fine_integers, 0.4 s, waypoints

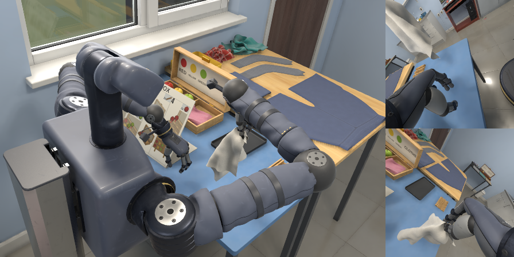R 530 10 339, 0 0 -100, 99 14 0, 0, tips 14 35 125, 24 48 125, 6 49 126, -10 43 56, -22 42 51. L 415 204 93, 0 0 -100, -47 88 0, 32, tips 15 -23 124, 24 -71 126, 7 -71 126, -10 -40 66, -21 -39 60. Base. Camera -243 -606 1061, 53 60 -60, 78 -63 7
52989,968,33911,20651,23674,-3,0,1389,3535,12455,2362,4764,12487,625,4867,12578,-998,4254,5597,-2168,4151,5082,41522,20445,9316,7602,-30471,8,3245,1457,-2343,12421,2354,-7092,12553,656,-7084,12553,-985,-4042,6590,-2149,-3912,5960,0,0,0

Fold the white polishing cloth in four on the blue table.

52988,968,33916,20652,23675,-4,0,1912,7185,10654,1774,3058,11579,426,3151,11449,-1011,4282,5584,-2120,4128,5097,41522,20447,9317,7602,-30471,8,3255,1468,-2320,12423,2351,-7123,12552,653,-7044,12550,-989,-4053,6571,-2147,-3912,5954,-1,0,-1
